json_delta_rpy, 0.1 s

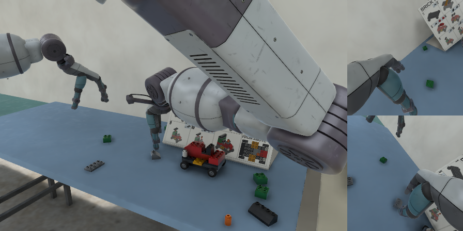R 557 72 70, 0 0 -100, 73 68 1, 27, tips 21 25 154, 22 91 155, 9 54 93. L 558 403 164, -1 1 -100, -99 10 1, 119, tips 21 14 152, 30 -130 154, 6 -130 154. Base. Camera -119 -468 447, 79 53 -31, 56 -83 -1

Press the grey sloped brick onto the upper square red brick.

{}
